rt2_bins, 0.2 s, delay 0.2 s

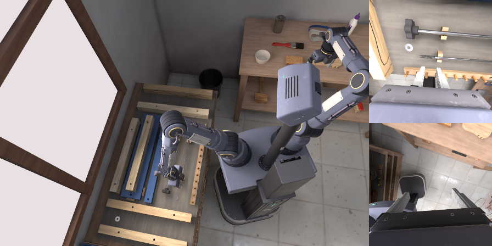R 355 -371 400, 0 0 -100, 0 -100 0, 110. L 3 470 108, -8 -19 -98, 92 -38 0, 28. Base. Camera -368 391 1517, 46 -1 -89, -20 -98 -9

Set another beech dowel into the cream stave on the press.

0 128 128 128 128 128 128 0 95 118 125 128 128 128 189 128 128 128
